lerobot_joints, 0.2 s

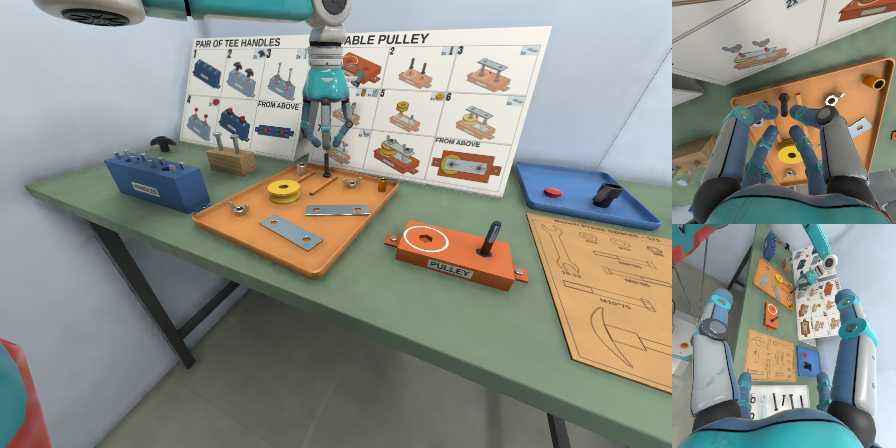R joints 2 69 30 136 128 -67 60, 297 -252 317, 24 88 -40, 97 -24 4, 126, tips 0 -73 123, 72 0 123, 0 72 123, -72 0 123. L joints 67 56 -60 73 -97 89 -27, 556 358 80, 0 0 -100, 57 -83 -1, 22, tips 0 18 124, 18 0 123, 0 -18 124, -18 0 124. Torso joints 412. Base. Head 35 34. Camera 149 51 223, 68 48 -56, 57 -82 0
{"right_j1.pos": 2.4, "right_j2.pos": 69.1, "right_j3.pos": 30.0, "right_j4.pos": 136.1, "right_j5.pos": 128.2, "right_j6.pos": -66.6, "right_j7.pos": 59.6, "right_grip.pos": 100, "right_thumb_x.pos": 0.0, "right_thumb_y.pos": -72.6, "right_thumb_z.pos": 123.2, "right_index_x.pos": 72.4, "right_index_y.pos": 0.0, "right_index_z.pos": 123.3, "right_middle_x.pos": 0.0, "right_middle_y.pos": 72.4, "right_middle_z.pos": 123.3, "right_ring_x.pos": -72.4, "right_ring_y.pos": 0.0, "right_ring_z.pos": 123.3, "left_j1.pos": 67.4, "left_j2.pos": 55.9, "left_j3.pos": -59.7, "left_j4.pos": 72.7, "left_j5.pos": -97.4, "left_j6.pos": 89.4, "left_j7.pos": -26.6, "left_grip.pos": 18, "left_thumb_x.pos": 0.0, "left_thumb_y.pos": 17.7, "left_thumb_z.pos": 123.7, "left_index_x.pos": 17.7, "left_index_y.pos": 0.0, "left_index_z.pos": 123.2, "left_middle_x.pos": 0.0, "left_middle_y.pos": -18.1, "left_middle_z.pos": 123.7, "left_ring_x.pos": -17.9, "left_ring_y.pos": 0.0, "left_ring_z.pos": 123.5, "t1.pos": 412.5, "forward.pos": 0.0, "left.pos": 0.0, "turn_left.pos": 0.0, "pan.pos": 35.0, "tilt.pos": 34.1}

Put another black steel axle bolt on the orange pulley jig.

{"right_j1.pos": 2.4, "right_j2.pos": 69.1, "right_j3.pos": 30.0, "right_j4.pos": 136.1, "right_j5.pos": 128.2, "right_j6.pos": -66.6, "right_j7.pos": 59.6, "right_grip.pos": 100, "right_thumb_x.pos": 0.0, "right_thumb_y.pos": -72.5, "right_thumb_z.pos": 123.2, "right_index_x.pos": 72.3, "right_index_y.pos": 0.0, "right_index_z.pos": 123.3, "right_middle_x.pos": 0.0, "right_middle_y.pos": 72.3, "right_middle_z.pos": 123.3, "right_ring_x.pos": -72.3, "right_ring_y.pos": 0.0, "right_ring_z.pos": 123.3, "left_j1.pos": 66.2, "left_j2.pos": 55.1, "left_j3.pos": -60.4, "left_j4.pos": 72.3, "left_j5.pos": -98.5, "left_j6.pos": 87.8, "left_j7.pos": -26.0, "left_grip.pos": 18, "left_thumb_x.pos": 0.0, "left_thumb_y.pos": 17.8, "left_thumb_z.pos": 123.7, "left_index_x.pos": 18.0, "left_index_y.pos": 0.0, "left_index_z.pos": 123.3, "left_middle_x.pos": 0.0, "left_middle_y.pos": -18.2, "left_middle_z.pos": 123.7, "left_ring_x.pos": -18.0, "left_ring_y.pos": 0.0, "left_ring_z.pos": 123.5, "t1.pos": 412.4, "forward.pos": 0.0, "left.pos": 0.0, "turn_left.pos": 0.0, "pan.pos": 35.0, "tilt.pos": 34.1}
